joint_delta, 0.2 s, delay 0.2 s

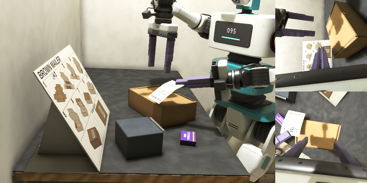R joints 114 9 -101 71 113 -91 61, 505 -19 1038, 3 0 -100, -1 -100 0, 99. L joints 77 73 -95 124 -29 -1 29, 510 119 1007, 62 -76 -21, -30 2 -95, 0. Torso joints 332. Camera 1147 878 1282, -50 -81 -30, -86 51 4

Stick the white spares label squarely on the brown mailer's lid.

R500501500501499501501500 L550369369637560195414499
